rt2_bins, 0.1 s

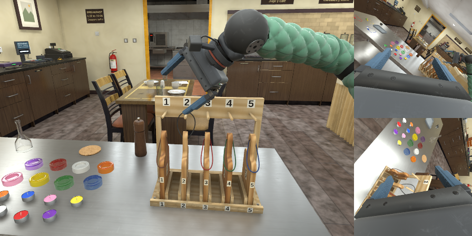R 575 -516 382, 71 -25 -65, 51 -45 73, 110. L 850 53 402, 31 -95 -7, -86 -31 39, 110. Camera 516 48 509, 10 -94 -34, -99 -10 -1

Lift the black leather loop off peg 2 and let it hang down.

0 124 123 125 141 128 109 0 128 128 128 128 128 128 0
